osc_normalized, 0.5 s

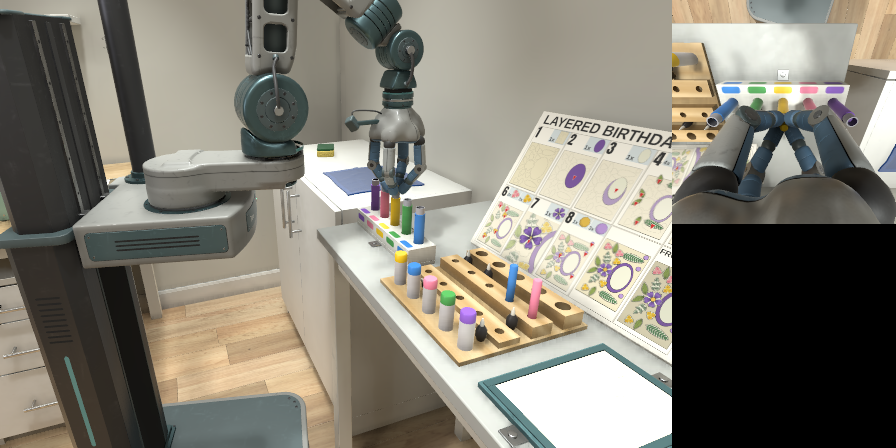R 468 50 127, 0 0 -100, 52 86 0, 8, tips 0 -13 158, 14 0 158, 0 14 159, -14 0 157. Base. Camera 255 -813 406, 9 92 -38, 99 -11 -3

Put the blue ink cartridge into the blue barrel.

[0.000, 0.000, 0.000, 0.000, 0.000, 0.000, 0.73, 0.000, -0.052, 0.000, 0.041, 0.000, 0.001, 0.000, 0.039, -0.008, -0.039, 0.000, 0.003, 0.000, 0.000, 0.000]
